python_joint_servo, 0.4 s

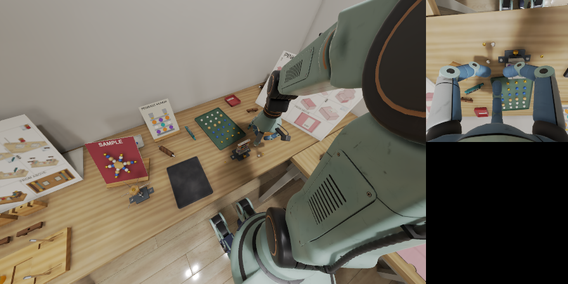R joints 31 -6 129 7 47 -92, 262 -164 123, 0 -1 -100, 55 84 -1, 24, tips 0 -20 133, 17 10 133, -17 10 132. Torso joints 166. Base. Head -28 55. Camera 44 176 605, 51 -27 -82, -47 -88 0
arm.servo_j([0.548, -0.101, 2.257, 0.122, 0.820, -1.613])
arm.gripper.move(0.024)
arm.move_thumb(0.000, -0.020, 0.133)
arm.move_index(0.017, 0.010, 0.133)
arm.move_middle(-0.017, 0.010, 0.132)
torso.move(0.166)
base.move(0.000, 0.000, 0.000)
head.move(-0.488, 0.961)

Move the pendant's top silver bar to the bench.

arm.servo_j([0.386, -0.090, 2.230, 0.086, 0.830, -0.648])
arm.move_index(0.018, 0.010, 0.132)
arm.move_middle(-0.016, 0.010, 0.133)
